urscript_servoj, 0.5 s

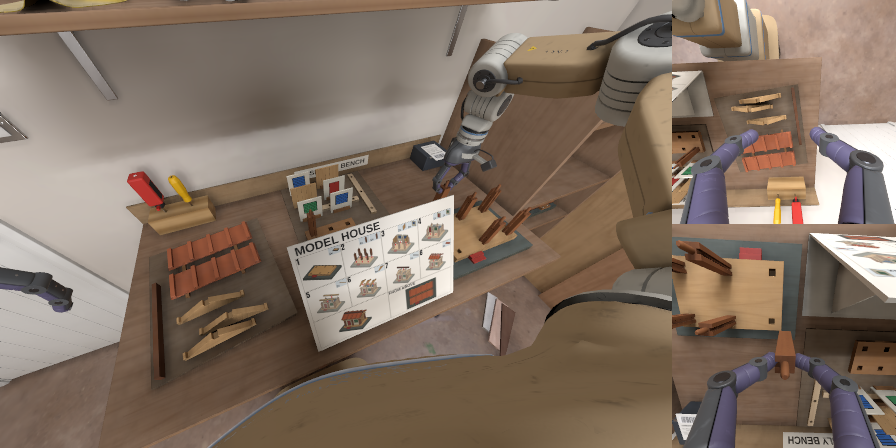R joints 114 47 -135 67 -72 25 17, 433 -499 216, 0 0 -100, -1 100 0, 15, tips 0 -15 145, 0 17 145. L joints 148 42 -123 124 -75 38 76, 308 294 366, 0 0 -100, -1 100 0, 60, tips 0 38 146, 0 -38 147. Torso joints 629. Base. Head -21 50. Camera 88 -29 644, 60 -23 -77, -36 -93 0
servoj([1.9972, 0.8163, -2.3500, 1.1695, -1.2481, 0.4435, 0.3047]) # right
rq_move(225) # right
set_thumb([0.000, -0.015, 0.145]) # right
set_index([0.000, 0.017, 0.145]) # right
servoj([2.5767, 0.7310, -2.1383, 2.1693, -1.3048, 0.6679, 1.3259]) # left
rq_move(134) # left
set_thumb([0.000, 0.038, 0.146]) # left
set_index([0.000, -0.038, 0.147]) # left
set_torso([0.629])
set_base([0.000, 0.000, 0.0000])
set_head([-0.3703, 0.8731])

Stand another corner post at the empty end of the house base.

servoj([2.1278, 1.1627, -2.3795, 1.4746, -1.2987, 0.2354, 0.2496]) # right
rq_move(254) # right
set_thumb([0.000, 0.010, 0.132]) # right
set_index([0.000, -0.021, 0.123]) # right
servoj([2.5761, 0.7302, -2.1390, 2.1680, -1.3052, 0.6674, 1.3248]) # left
rq_move(133) # left
set_thumb([0.000, 0.038, 0.147]) # left
set_base([0.000, 0.000, -0.0002])
